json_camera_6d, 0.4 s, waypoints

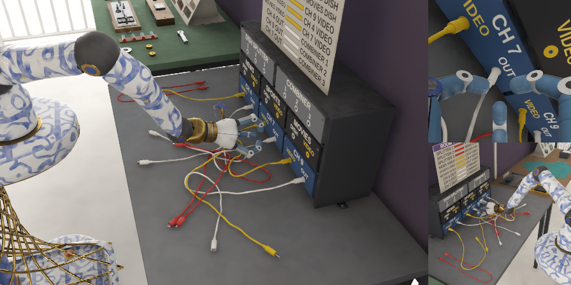R 136 -19 1245, 92 6 38, 37 9 -92, 28, tips 0 -22 133, 19 11 133, -19 11 133. Base. Camera 1628, -1 -80 -60
{"arm": {"position": [0.136, -0.019, 1.245], "rotation": [0.094, -0.994, -0.063, 0.375, 0.094, -0.922], "gripper": 0.028, "thumb": [0.000, -0.022, 0.133], "index": [0.019, 0.011, 0.133], "middle": [-0.019, 0.011, 0.133]}, "base": [0.000, 0.000, 0.000]}

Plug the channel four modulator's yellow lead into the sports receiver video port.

{"arm": {"position": [0.070, -0.068, 1.248], "rotation": [0.315, -0.947, -0.070, 0.250, 0.154, -0.956], "gripper": 0.028, "thumb": [0.000, -0.022, 0.133], "index": [0.020, 0.011, 0.133], "middle": [-0.019, 0.011, 0.133]}, "base": [0.000, 0.000, 0.000]}
